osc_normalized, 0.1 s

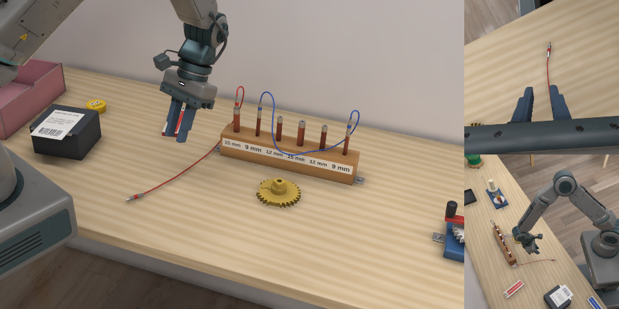R 463 -52 126, -40 0 -92, -1 100 0, 24. Base. Camera -204 -803 756, 62 55 -56, 68 -74 2

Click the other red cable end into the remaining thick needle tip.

[-0.065, 0.011, -0.065, 0.019, 0.123, -0.066, 0.56, 0.000, 0.000, 0.000]
